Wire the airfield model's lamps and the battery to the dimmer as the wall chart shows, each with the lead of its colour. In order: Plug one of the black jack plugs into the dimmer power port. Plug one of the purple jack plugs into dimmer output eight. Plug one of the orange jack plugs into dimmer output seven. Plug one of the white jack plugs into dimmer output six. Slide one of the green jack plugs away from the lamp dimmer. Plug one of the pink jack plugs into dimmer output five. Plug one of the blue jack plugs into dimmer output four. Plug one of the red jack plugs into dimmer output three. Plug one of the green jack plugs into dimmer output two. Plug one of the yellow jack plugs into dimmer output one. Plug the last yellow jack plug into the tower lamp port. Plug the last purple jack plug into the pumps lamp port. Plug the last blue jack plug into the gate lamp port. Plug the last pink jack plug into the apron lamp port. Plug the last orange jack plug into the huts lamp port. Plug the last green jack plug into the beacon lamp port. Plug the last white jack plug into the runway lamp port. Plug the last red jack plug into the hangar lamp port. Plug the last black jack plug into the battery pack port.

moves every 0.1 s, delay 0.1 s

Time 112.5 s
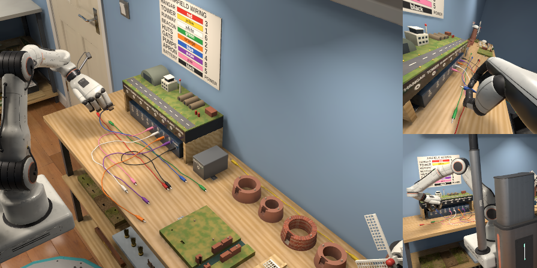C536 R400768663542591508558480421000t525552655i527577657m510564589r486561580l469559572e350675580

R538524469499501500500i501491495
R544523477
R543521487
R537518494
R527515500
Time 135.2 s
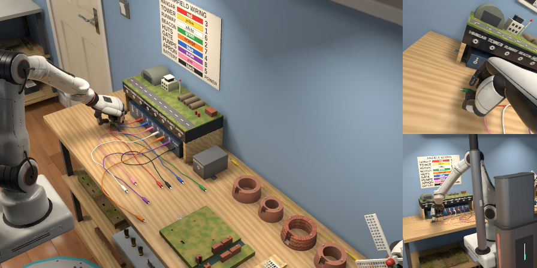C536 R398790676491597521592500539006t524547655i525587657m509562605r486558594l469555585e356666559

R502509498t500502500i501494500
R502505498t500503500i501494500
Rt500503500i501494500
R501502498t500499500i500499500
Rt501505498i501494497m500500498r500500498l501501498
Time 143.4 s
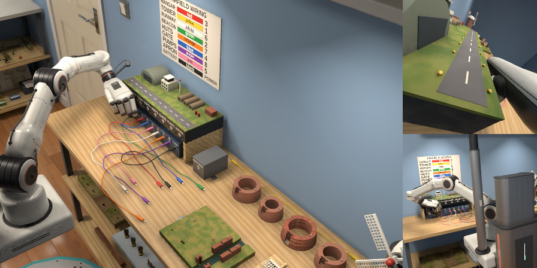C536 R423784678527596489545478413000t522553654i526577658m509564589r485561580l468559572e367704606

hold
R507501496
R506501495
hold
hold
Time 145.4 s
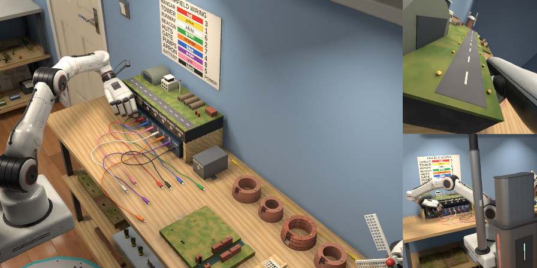C536 R423784677527596489545477414011t524543654i525590656m508562604r486556591l469555583e367703606

R492479487r500501502
R488468484l501500501
R487465483
R491474485
R498488490
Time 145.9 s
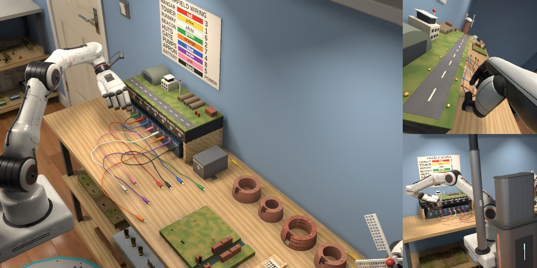C536 R417770673527596490545478413011t524543654i525590656m509562605r486557593l470555585e364694600

hold
hold
hold
hold
Rt501500500i500500501
Rt518509503i500508504m500500508r500500502
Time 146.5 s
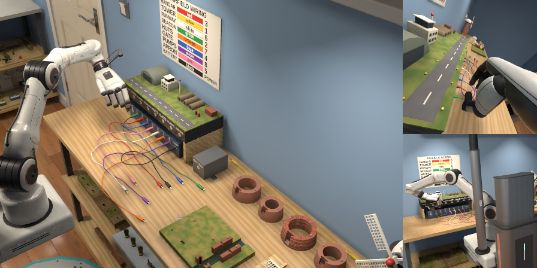C536 R417769673527596489545478414011t524543654i525590656m509562605r486557593l470555585e363693599

Rt549531498i496552511m498515546r499500524l500499506
Rt563556482i502588498m496577572r494538569l495510541
Rt547571462i508587481m497638538r487612564l483559562
Rt511571451i515555472m500633486r491637517l469607532
Rt498544464i511523482r496600473l479602491
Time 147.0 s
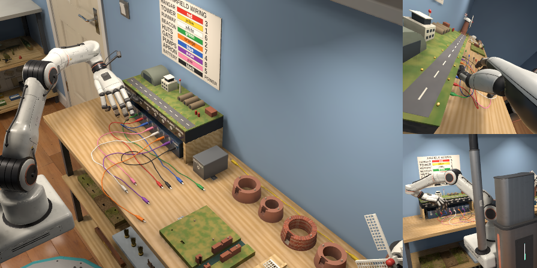C536 R414770672527596489544478413044t588616631i529688652m505674675r476636673l454590646e362693599

Rt489519485i506507493m501515488r502528485l493542485
Rt491504500i503495505m500485512r501502499l499510491
Rt494491512i503481518m500425532r502466520l501489508
Rt488478521i503472523m501364496r506393511l510443517
Rt476471522i503470520m502373435r509365455l523395486
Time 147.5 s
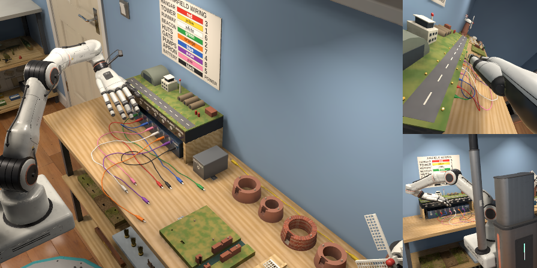C536 R417769673527596489545478414011t576640616i540688654m506658678r477671663l443657636e363693599

Rt471478515m501431419r508406420l523408442
Rt483487507i500486507r503471435l521460433
Rt494497501i499491504m500499486l505495467
Rt500497500m500501491r500501491l501500492
R501501492r500502493l500501496
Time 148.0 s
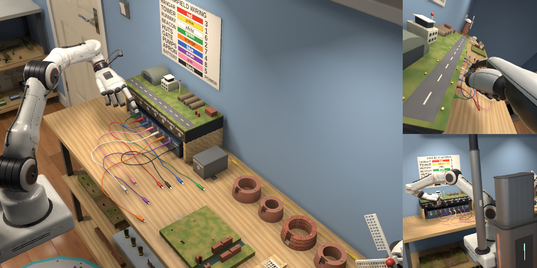C536 R417769673527596489545477414000t547613635i541658671m507556597r486551590l469552581e363693599

R498500483r500500497l500500497
R495500473t500499500r500501498l500501498
R493499462t499499500r500501499
R494499454500500500500
R499499449
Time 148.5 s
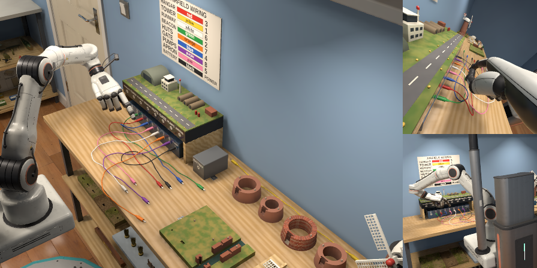C536 R413769661527596490545478414000t547611634i541656672m507557591r486553584l469553578e361685592

R507499447
R519499448499500500500
R529499451
R537500457
R542500461
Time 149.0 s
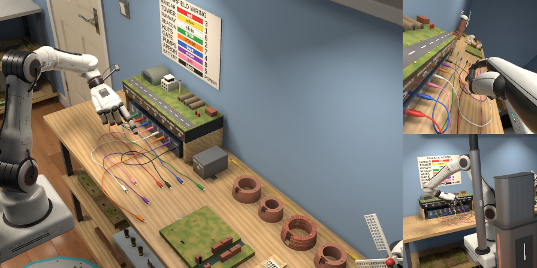C536 R420769635527596492546480414000t546610635i541656672m507557591r486553584l469553578e360671571

R544501463
R544501464
R545501465
R545500465
R545501465
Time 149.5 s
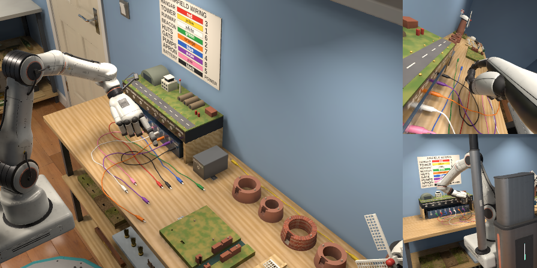C536 R443769616526596491546479414000t546610635i541656672m507557591r486553584l469553578e364668562

R545501464
R545501465
R544501465500499499500
R537502471500493501500
R528502477500487504500
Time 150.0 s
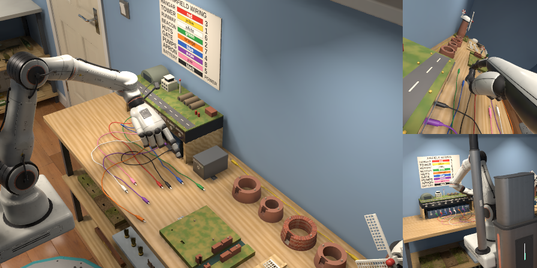C536 R463769599526596491547479414000t546610635i541656672m507557591r486553584l469553578e370667556

R524500481500484504500
R523500481500482505500
R523501482500482505500
R524501482499482505500
R524501483499482505500
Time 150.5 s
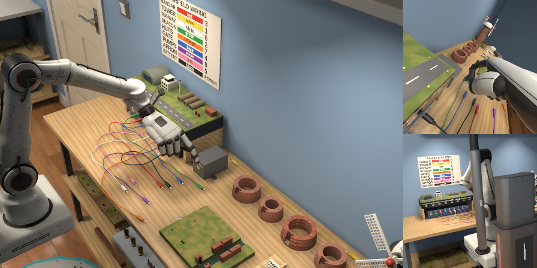C536 R477769588517598499574486434000t546610635i541656672m507557591r486553584l469553578e368665547

R524501484499482506500
R524501485498482505500
R525501486498482505500
R525502488498483505500
R526502489497482505500
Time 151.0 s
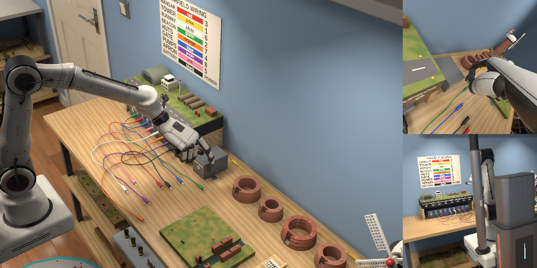C536 R488769580507600499593493463000t546610635i541656672m507557591r486553584l469553578e371665543

R527501491497482505500
R527501493497482505500
R527502495497482505500
R527501496496482504500
R528501497496482504500
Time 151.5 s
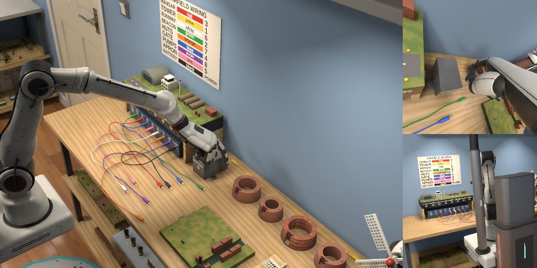C536 R500769576499600494600501492000t546610635i541656672m507557591r486553584l469553578e382669542

R528501499496482503500
R528501502496482503500
R527501503496482503500
R527502503495482502500
R527504504495482502500
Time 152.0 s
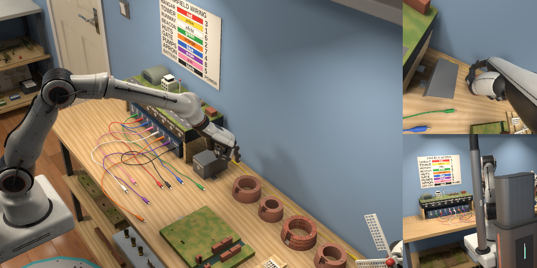C536 R515769576496598482595509529000t546610635i541656672m507557591r486553584l469553578e396676543

R526506504495482502500
R525508504495482501500
R523512503495482500500
R519516503495483500500
R514519502496485500500
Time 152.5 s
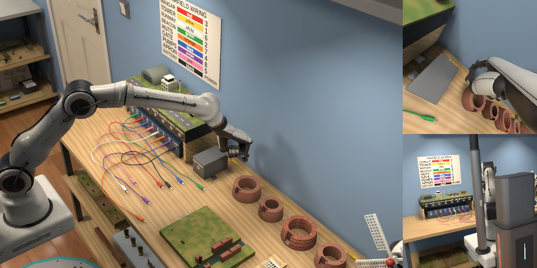C536 R528773578501596471580517558000t546610635i541656672m507557591r486553584l469553578e410687545

R508519501497488500500
R504518499498492499500
R502516499499495499500
R501514499
R501511499
